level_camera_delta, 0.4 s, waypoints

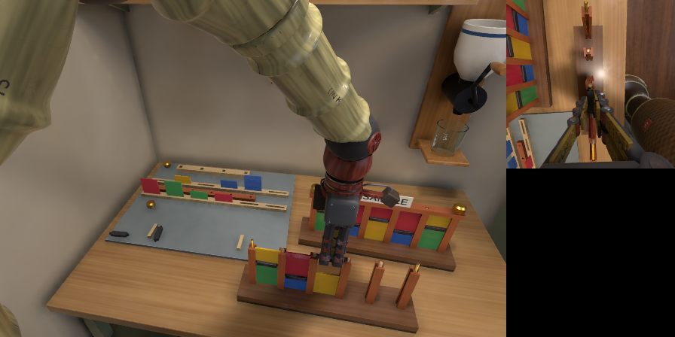R 150 511 425, 1 100 0, -20 0 -98, 13. Base. Camera 1490, -1 57 82, 100 2 0

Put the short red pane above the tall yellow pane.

R500537500500500500494 B500500500
